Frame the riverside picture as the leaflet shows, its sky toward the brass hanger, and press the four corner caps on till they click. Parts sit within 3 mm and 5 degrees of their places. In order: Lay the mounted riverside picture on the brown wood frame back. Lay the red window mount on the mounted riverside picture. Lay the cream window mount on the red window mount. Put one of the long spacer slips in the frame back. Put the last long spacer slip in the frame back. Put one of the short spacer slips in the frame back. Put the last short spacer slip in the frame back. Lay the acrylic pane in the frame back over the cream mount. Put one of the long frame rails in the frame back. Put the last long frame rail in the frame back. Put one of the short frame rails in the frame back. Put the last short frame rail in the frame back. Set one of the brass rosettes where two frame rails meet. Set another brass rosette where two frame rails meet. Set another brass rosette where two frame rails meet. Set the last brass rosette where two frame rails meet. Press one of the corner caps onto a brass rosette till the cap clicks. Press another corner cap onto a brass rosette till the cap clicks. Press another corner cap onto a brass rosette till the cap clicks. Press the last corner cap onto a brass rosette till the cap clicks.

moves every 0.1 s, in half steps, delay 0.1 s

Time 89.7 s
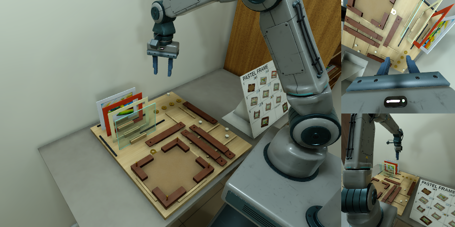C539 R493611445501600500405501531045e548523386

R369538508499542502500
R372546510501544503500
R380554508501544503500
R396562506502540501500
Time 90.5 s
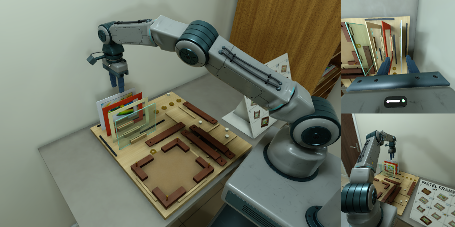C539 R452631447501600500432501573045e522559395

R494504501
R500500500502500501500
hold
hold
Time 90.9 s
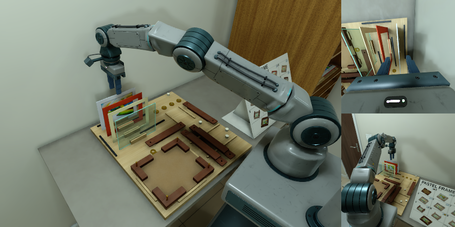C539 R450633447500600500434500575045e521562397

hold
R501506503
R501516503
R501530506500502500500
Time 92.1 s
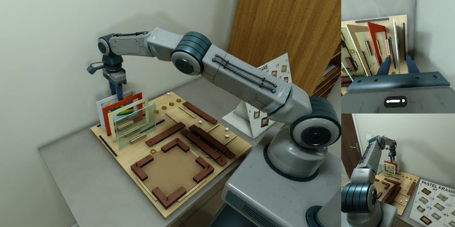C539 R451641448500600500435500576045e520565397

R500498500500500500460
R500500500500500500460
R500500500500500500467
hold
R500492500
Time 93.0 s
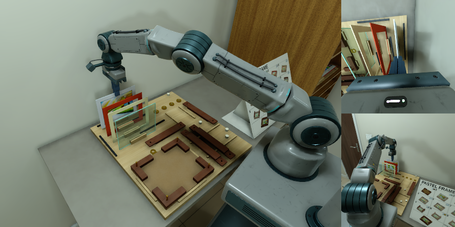C539 R451635448500600500435500576001e522562397

R513382487505500503500
R516372482505500503500
R519370479505500503500
R526378471
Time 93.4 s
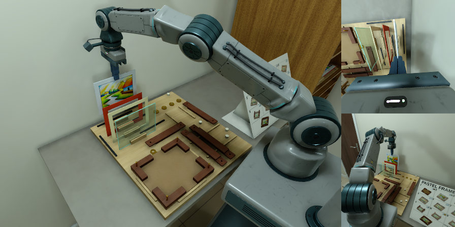C539 R453611445498600503435497576001e527548393

R540392457500500500500
R560424434493500496500
R577466419488500490500e547424438
R587500411484500485500
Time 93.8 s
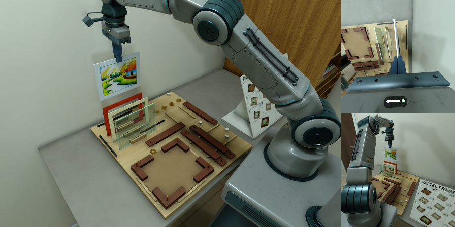C539 R463592435499600501435498576001e536532382

R590516406482500484500
R590526406481502485500
R589536407481502485500
R585548410480500487500
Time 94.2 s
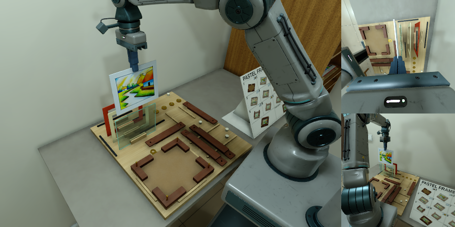C539 R478594419508599491436512576001e545523374

R582558415482500488500
R581566419480502490500
R576574423482502491500
R572580425481502492500
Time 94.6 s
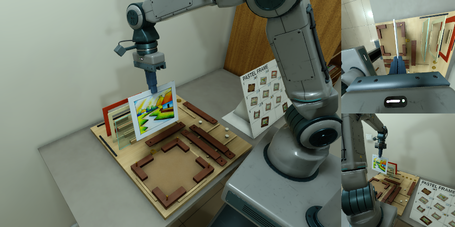C539 R497607399516596476438529573001e555515369

R571582427483502494500
R567582434484502495500
R555582445487502494500
R536574463491502496500
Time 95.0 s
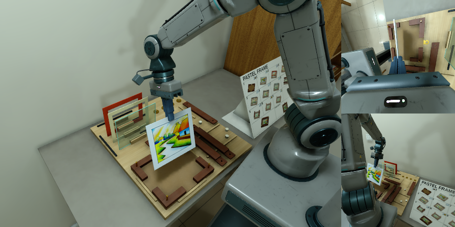C539 R510622387519592467440538571001e557514368

R515556484
R507534497
R502514501
hold
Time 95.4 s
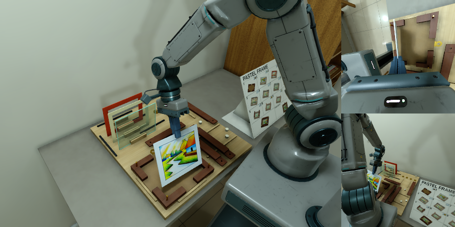C539 R515634382521590463442542569001e552517369

hold
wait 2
R502508497498498499500
R502516494
R503520495499498497500
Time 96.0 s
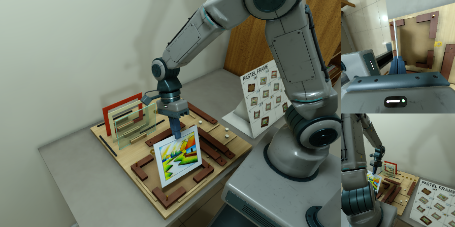C539 R515635381521590462441543569001e551518369

R503518499
R506512502
R508506503
R504502500501500498500
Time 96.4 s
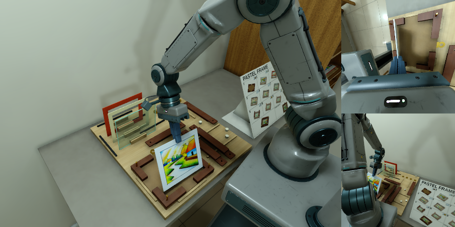C539 R515638381522590462441543568001e549519369

R500504496503498495500
R498506492506496494500
R499508487507494493500
R500510486506496494500
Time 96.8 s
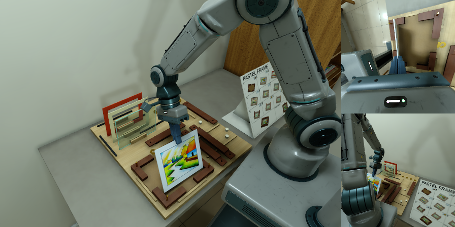C539 R515639380524590464441543569001e548519368

R500514486504496493500
R501512487503498495500
R503508488
R504504491
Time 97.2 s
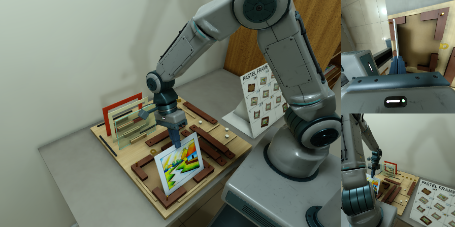C539 R515642377528590468441543569001e546521365

R503502495
hold
hold
R500500500
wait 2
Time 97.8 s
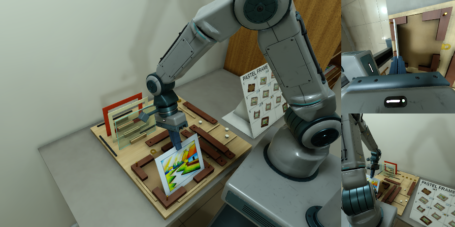C539 R516642376529590468441543569001e546521365

hold
R500500500500500500540
R500500500500500500540
R500500500500500500540
R500500500500500500540
R500500500500500500540
R500500500500500500532
hold
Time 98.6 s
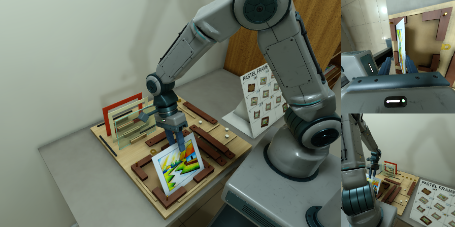C539 R516642376529590468441543569041e546521365

hold
R499502502
R492510509
R484522518
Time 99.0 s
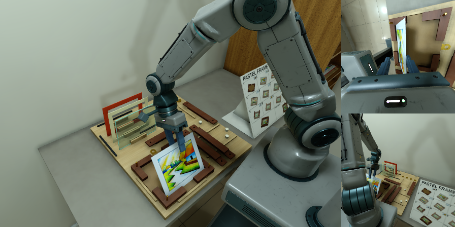C539 R515642377529590468441543568045e546521365

R473538530
R467548536
R466558538
R471562534
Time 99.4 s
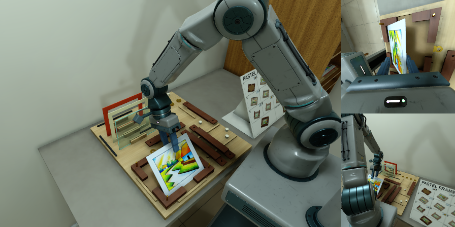C539 R509652383529590468441543568045e536530369

R476566530
R479566525
R484562521
R487552516
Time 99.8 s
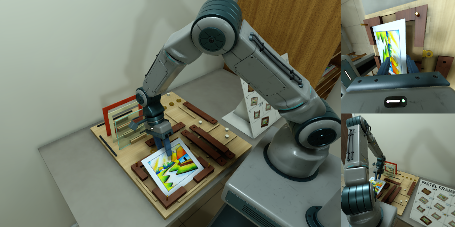C539 R505663388529590468441543568045e529538373

R490540512
R491530511
R491516511
R491502511
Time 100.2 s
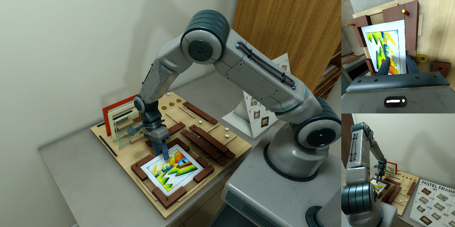C539 R502671391529590468441543568044e524547376

R490486512
R489476514
R490470512
R493474510
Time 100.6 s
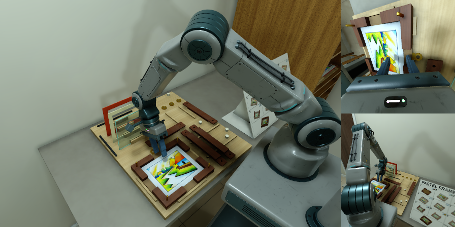C539 R500667393529590468441543569044e525545377

R496484507
hold
hold
hold
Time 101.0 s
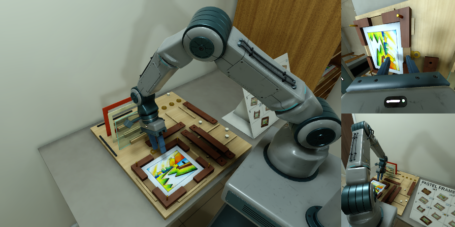C539 R500665394528590468441543569044e525544377

hold
R499486502
R494468506
R490436512503500502500
R484412518505500503500
R476406525507500504500
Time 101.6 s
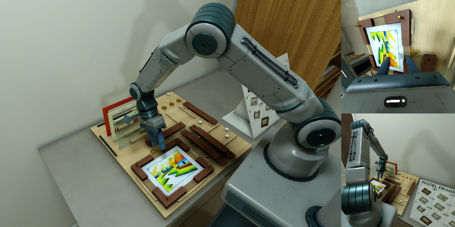C539 R498659395528591468441542569044e528541376

R473422530506500506500
R475448527504498505500
R481468521505500503500
R478472524507500504500
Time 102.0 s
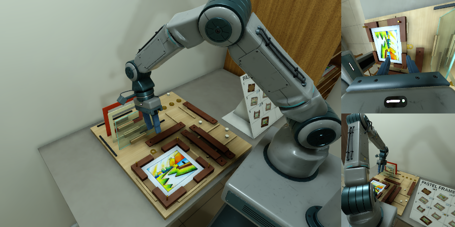C539 R494643401525593472439537570044e533534375

R470464531507500507500
R467460536507500507500
R470464535507500507500
R474474529507500504500
